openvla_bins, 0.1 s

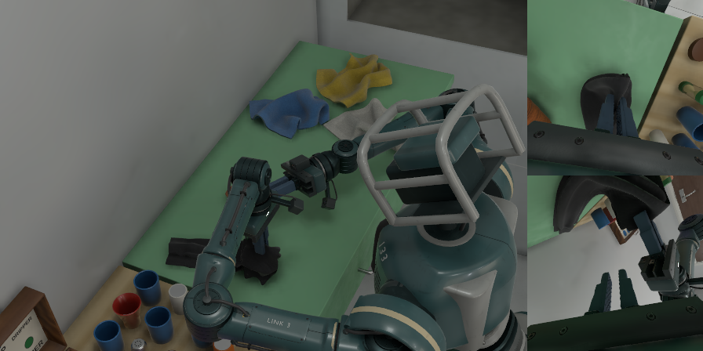R 6 41 1785, -86 40 -32, 46 31 -83, 13. L -4 149 1739, 9 73 68, -44 64 -63, 7. Base. Camera 2174, -8 -72 -68

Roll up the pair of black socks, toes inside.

128 128 128 128 128 128 30 127 126 127 127 118 119 14 128 128 128
